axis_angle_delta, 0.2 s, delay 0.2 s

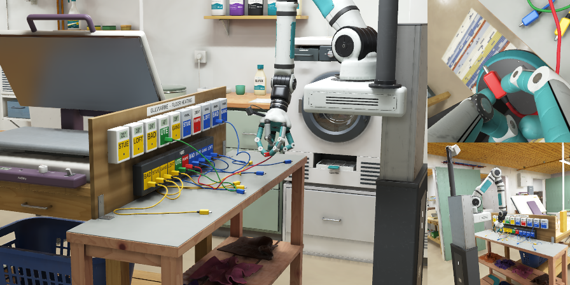R 327 15 131, 2 51 -86, -28 -83 -49, 39, tips 0 28 100, 14 -2 144, 16 22 108, -16 22 108, -11 -2 142. Base. Camera -346 2102 562, 38 -91 -18, -92 -38 0

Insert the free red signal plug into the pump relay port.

position: 1.2 -6.9 1.1; rotation: 0.04 0.06 -1.00 18.2; gripper: 3.9; thumb: 0.0 0.0 0.0; index: -1.4 0.1 -0.8; middle: 0.0 0.0 0.0; ring: 0.0 0.0 -0.1; little: 1.4 0.0 -0.9
base: 0.0 0.0 0.0
